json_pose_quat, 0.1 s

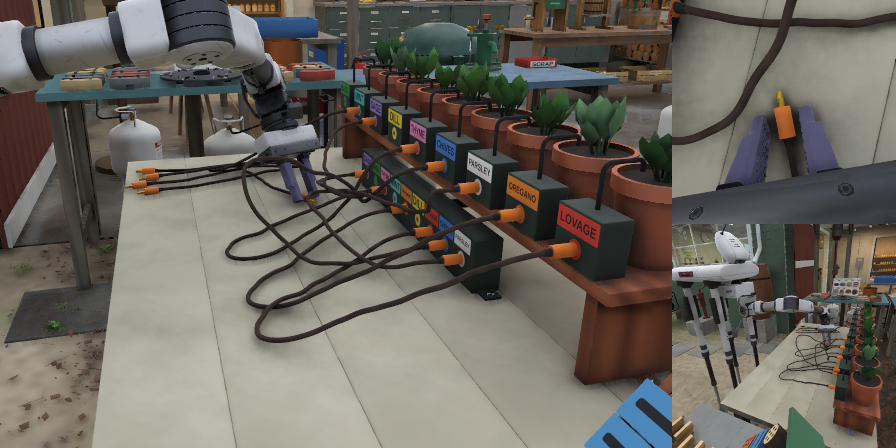R 778 160 16, 22 -47 -85, -90 -43 0, 27. Base. Camera 545 -944 388, 24 90 -36, 97 -26 0
{"arm": {"position": [0.778, 0.160, 0.016], "rotation": [0.146, 0.815, -0.513, 0.228], "gripper": 0.027}, "base": [0.000, 0.000, 0.000]}

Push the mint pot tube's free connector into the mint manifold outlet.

{"arm": {"gripper": 0.000}}
